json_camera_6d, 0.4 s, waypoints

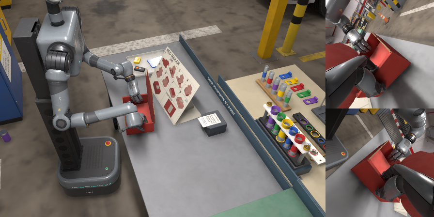R -116 112 1711, 34 61 72, -19 -70 69, 5, tips 17 40 123, 25 61 125, 6 62 124, -14 61 120. L -157 -50 1873, 34 61 72, -17 -71 69, 4, tips 17 -30 123, 24 -51 124, 6 -50 125, -13 -50 122. Base. Camera 1353, 0 -70 -71
{"right": {"position": [-0.116, 0.112, 1.711], "rotation": [-0.922, 0.368, 0.119, -0.191, -0.701, 0.687], "gripper": 0.005, "thumb": [0.017, 0.040, 0.123], "index": [0.025, 0.061, 0.125], "middle": [0.006, 0.062, 0.124], "ring": [-0.014, 0.061, 0.120]}, "left": {"position": [-0.157, -0.050, 1.873], "rotation": [-0.926, 0.353, 0.134, -0.170, -0.708, 0.686], "gripper": 0.004, "thumb": [0.017, -0.030, 0.123], "index": [0.024, -0.051, 0.124], "middle": [0.006, -0.050, 0.125], "ring": [-0.013, -0.050, 0.122]}, "base": [0.000, 0.000, 0.000]}

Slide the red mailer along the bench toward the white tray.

{"right": {"position": [-0.116, 0.120, 1.718], "rotation": [-0.922, 0.368, 0.121, -0.188, -0.699, 0.690], "gripper": 0.006, "thumb": [0.017, 0.039, 0.123], "index": [0.025, 0.062, 0.125], "middle": [0.006, 0.063, 0.124], "ring": [-0.014, 0.062, 0.121]}, "left": {"position": [-0.156, -0.042, 1.881], "rotation": [-0.923, 0.360, 0.135, -0.174, -0.705, 0.688], "gripper": 0.006, "thumb": [0.017, -0.028, 0.123], "index": [0.024, -0.052, 0.124], "middle": [0.006, -0.051, 0.125], "ring": [-0.013, -0.051, 0.122]}, "base": [0.000, 0.000, -0.001]}
